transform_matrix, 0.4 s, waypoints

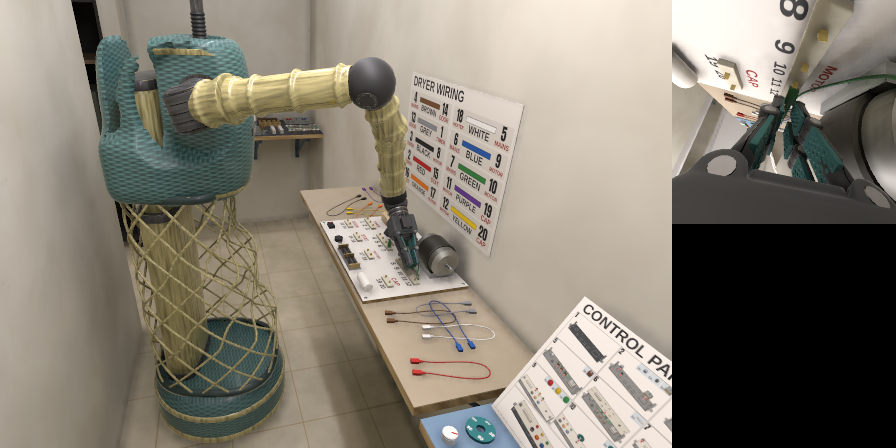R 715 -317 916, 19 -74 -64, 97 25 0, 11. Base. Camera 442 -1426 1589, 3 89 -45, 100 -2 3
matrix: -0.155 0.969 0.191 0.715 0.623 0.246 -0.743 -0.317 -0.767 0.004 -0.642 0.916; gripper: 0.011
base: 0.000 0.000 0.000

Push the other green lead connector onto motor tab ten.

matrix: -0.154 0.969 0.192 0.713 0.625 0.246 -0.741 -0.310 -0.766 0.005 -0.643 0.917; gripper: 0.009
